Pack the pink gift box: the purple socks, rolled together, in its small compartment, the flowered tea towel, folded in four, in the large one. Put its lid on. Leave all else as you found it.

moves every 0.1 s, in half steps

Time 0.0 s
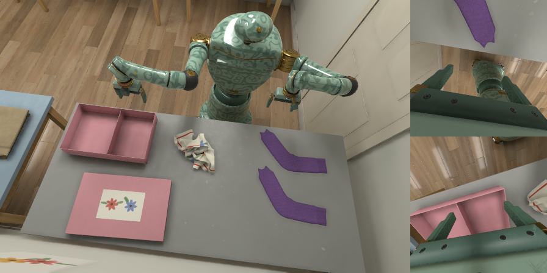C565 R417735405501600500599499483110e486703412 L601739401501600501402500518110e670703411

hold
R500492503 L500492503
R502476504e497490508 L500478503e501478508
R501458506497500500500e493478515 L501460506497500500500e501456516
R501444506e493464520 L501446506e500442520
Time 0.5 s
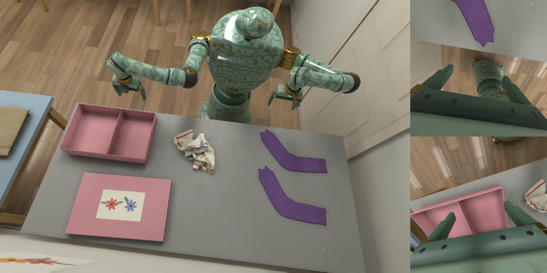C565 R417728406500600499599499483110e485700413 L601733402500600499402501518110e670698412

R499442504e491458521 L501442506e498442519
R500448500e493460520 L500446500e498446516
R500456497e494464518 L500454497e498450516
R501460498e493468515 L501460498e497454513
R501468498500500500500e493476515 L501468498500500500500e499460512
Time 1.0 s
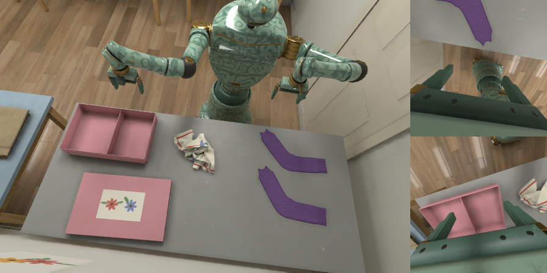C565 R417716406500600499599499483110e483690418 L602720401501600500402501518110e670684417

R498486499e494490511 L498484499e500472507
R498498499e496500505 L498498499e498486506
R500504500501500498500 L500502500503500500500e502498501
hold
R500496500500500500500 L500496500500500500500
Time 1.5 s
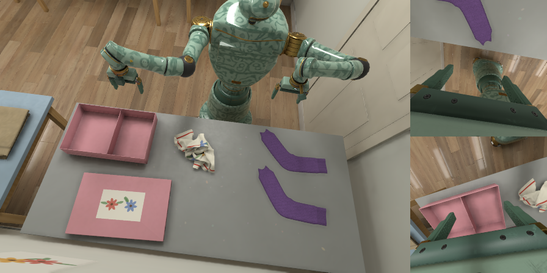C565 R417716405501600500599499483110e482689420 L601720401501600501402500518110e670681418

hold
B501501500
B503503501
B506505501
B508507501
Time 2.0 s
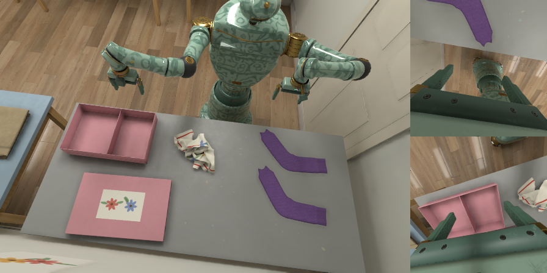C565 R419715403501600500599499483110e483689418 L603720399501600501402500518110e671681416

B511509502
B513511502
B516512503
B518514503
B520516503
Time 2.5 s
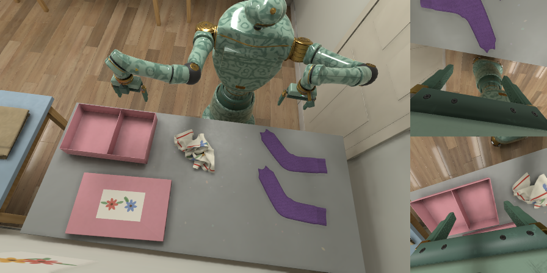C565 R424716393501600500599499484110e488688409 L608720391501600501401501517110e676681409

R502498501 B521518503
B522519504
B523519504
B524519504
B524520504
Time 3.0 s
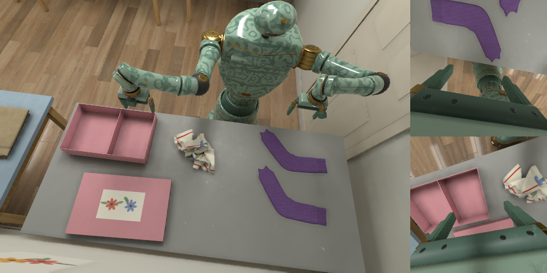C565 R434715378501600500599499485110e497688395 L618720378501600501401501516110e685681397

B524520504
B524520504
B524520504
B523519504
B521517504
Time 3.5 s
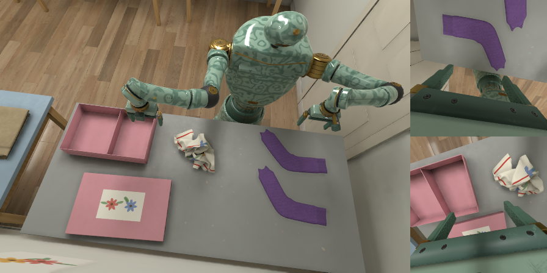C565 R444715362501600500599499487110e507688380 L628720365501600501401500514110e694681385

B519516503
B518515503
B517514503
B514512502
B511509502
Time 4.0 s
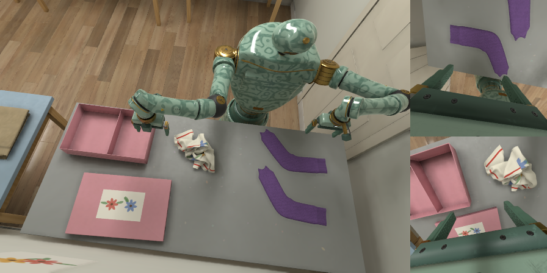C565 R451715351501600501599499488110e514688369 L634720356500600501401500513110e701681376

B509507502
B507505501
B504503500
hold
hold
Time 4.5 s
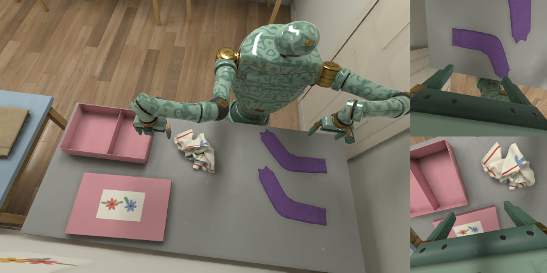C565 R452715348501600500599499488110e516688366 L636720353501600501401500513110e703681373

hold
hold
hold
hold
L497500500500500503500
L491502498501498506500
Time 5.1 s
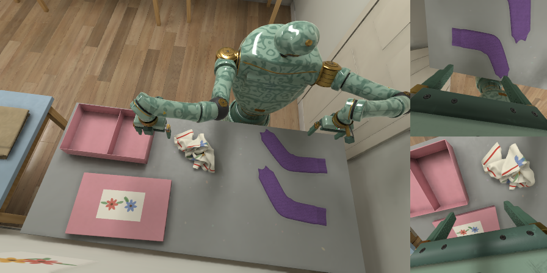C565 R452715348501600500599499488110e516688366 L636720353500600501401500513110e703681373

L487504497501498508500
L481504495502498511500e500502500
L476506495501496516500e503504502
L470506493501496518500e506512499
L465508493503494522500e504516498
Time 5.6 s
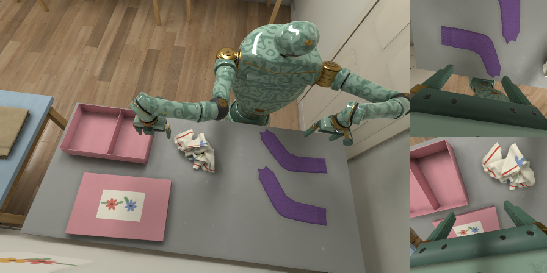C565 R452715348501600500599499488110e516688366 L630721352489599502401488510110e704683373

L457506490504492528500e503512500
L452504491504488531500e504514501
L447500490506486535500e509520502
L443494489510482540500e509524502
L439488484512478544500e510526503
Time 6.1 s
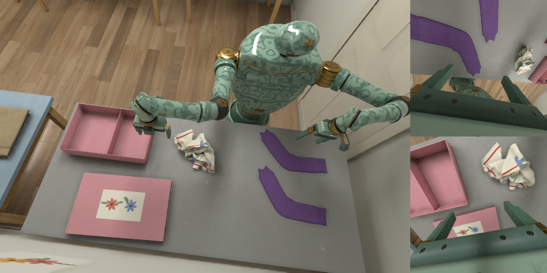C565 R452716348501600500599499488110e516689366 L617722349461592505408461498110e705687373

L436480481515476547500e509526502
L435472480518472552500e508526503
L437464474522468554500e509528504
L444456465526464558500e508524506
L451448455529460560500e510526507
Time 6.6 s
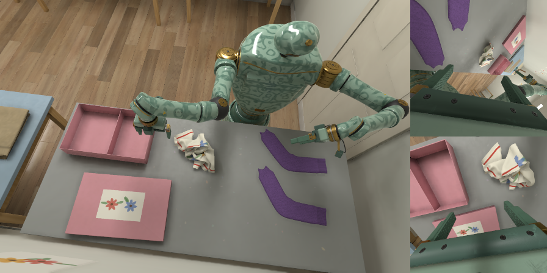C565 R452715348501600500599499488110e516688366 L601715343424565503438429466110e706693373

L460440444533456563500e510528507
L474436432537454564500e510530507
L491434420540450566500e510528510
L510436407543448568500e512530511
L532440396545446570500e510532510
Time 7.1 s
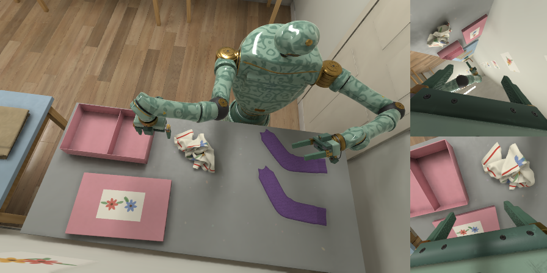C565 R452715348501600500599499488110e516688366 L595699324404517479504431427110e708700375

L552450386548444572500e508532509
L572460379551442574500
L589472374556440578500
L600488372562440583500
L601508378567444584500
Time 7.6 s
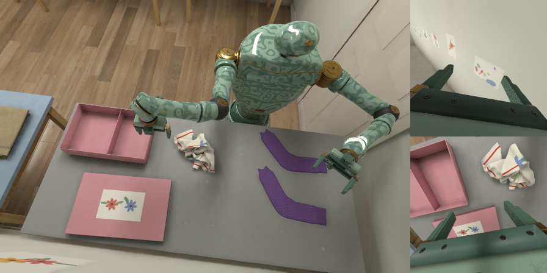C565 R452715348501600500599499488110e516688366 L614690292429481432570497428110e709708375

L592530389570450583500
L579546407569454581500
L563560420571458579500
L554570433571462582500
L548574444570462586500
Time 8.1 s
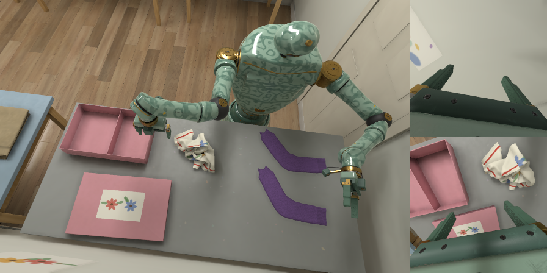C565 R452715348501600500599499488110e516688366 L633703268472500404559579483110e702713369

L542576454570458593500e460510470
L538576466567452597500e460506470
L531572479566450595500e461506472
L527570491560448589500e463508476
L523564503555446580500e467504480
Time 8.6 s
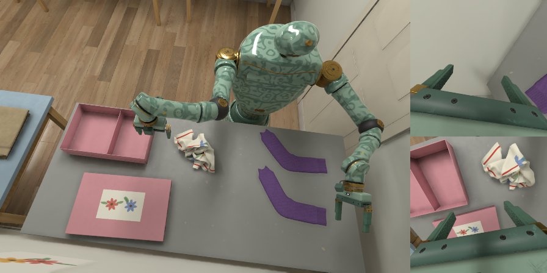C565 R452715348501600500599499488110e516688366 L643722260494545411475586545110e692715362

L520562513551446572500
L517560521550448563500
L517560528548452552500
L516558535547456544500
L514556541546458535500e482506491
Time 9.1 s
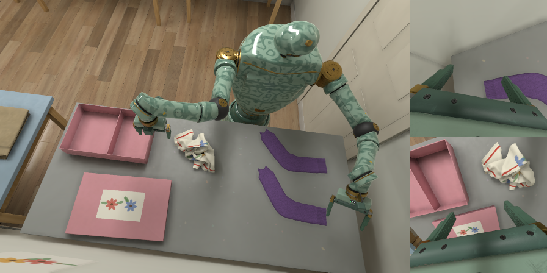C565 R452715348501600500599499488110e516688366 L647738266497577437418534546110e687716359

L513552543545462527500e482508494
L513544543540468520500e485508493
L512536540535474514500e490506497
L509530537530480510500e491504498
L507522530522486507500e494504498
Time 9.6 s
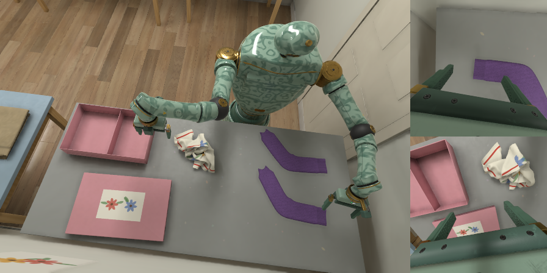C565 R452715348501600500599499488110e516688366 L651750276495594465404506528110e683718358

L507516523518490506500e496504499
L505512516513492503500
L503508512509494502500
hold
hold
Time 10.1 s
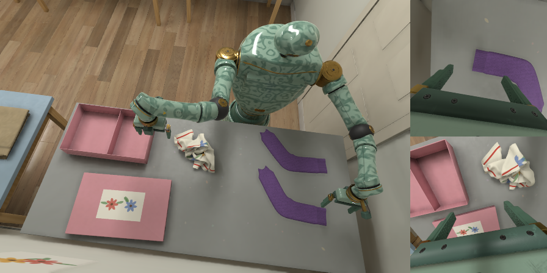C565 R452715348501600500599499488110e516688366 L652753280494597475402500521110e683719358

hold
hold
R498500506502500501500
R492504514508498503500
R483508525514496508500
R476510537520494510500
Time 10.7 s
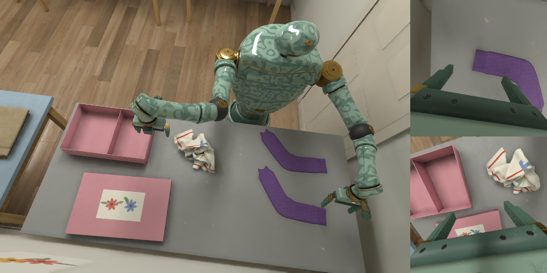C565 R450717352497600507599504490110e516690366 L652753280495597475402500522110e683719358

R470510550527492513500
R463508562537490518500
R456504574545488520500
R452494582553486520500
R449482590561482519500
